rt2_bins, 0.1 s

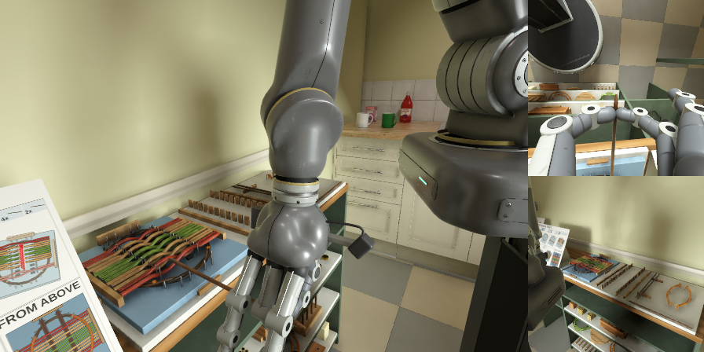R 354 200 73, 6 12 -99, 40 91 14, 0, tips 0 -13 158, 30 94 176, 0 9 161, -30 95 176. Base. Camera 309 518 390, 20 -93 -31, -98 -20 -4

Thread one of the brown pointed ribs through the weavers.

0 128 128 127 128 128 128 254 128 128 128 128 128 128 128 128 128 128 128 128 128 128 128
